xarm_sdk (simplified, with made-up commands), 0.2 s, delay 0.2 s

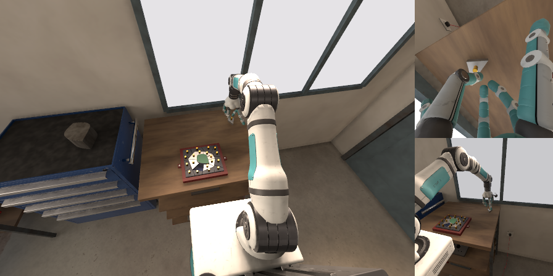R 743 -99 83, -1 -1 -100, -21 98 0, 16, tips 0 -16 147, 109 -36 133, 10 13 147, -9 13 147, -113 -36 129. Base. Camera 19 174 804, 61 -10 -79, -16 -99 0
arm.set_servo_cartesian([743.0, -99.2, 82.7, -179.8, -0.7, -168.1])
arm.set_gripper_position(86)
arm.move_thumb(0.0, -16.0, 146.6)
arm.move_index(108.5, -35.8, 133.0)
arm.move_middle(9.8, 13.0, 146.7)
arm.move_ring(-9.1, 12.8, 146.8)
arm.move_little(-112.6, -36.3, 129.3)
base.move(0.0, 0.0, 0.0)

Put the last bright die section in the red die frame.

arm.set_servo_cartesian([759.8, -114.3, 75.0, -180.1, -0.1, -168.1])
arm.move_thumb(0.0, -16.1, 146.6)
arm.move_index(111.9, -36.7, 130.7)
arm.move_middle(9.8, 12.8, 146.8)
arm.move_ring(-9.0, 12.9, 146.4)
arm.move_little(-112.7, -36.2, 129.4)
base.move(0.0, 0.1, 0.0)
